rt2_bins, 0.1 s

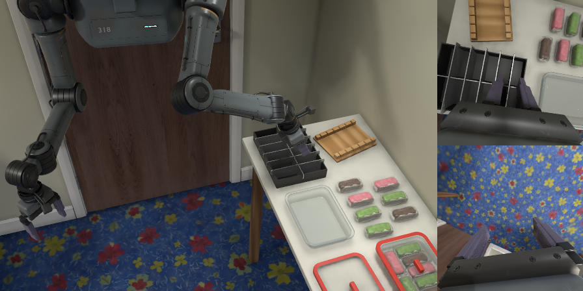R 441 -295 150, 7 11 -99, 73 -68 -2, 94. L 200 538 125, -6 44 -90, 99 16 1, 31. Base. Camera 1463 115 1429, -71 7 -70, 11 99 -1

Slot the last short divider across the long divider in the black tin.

0 128 128 128 128 128 128 0 125 120 138 128 127 128 91 128 128 128
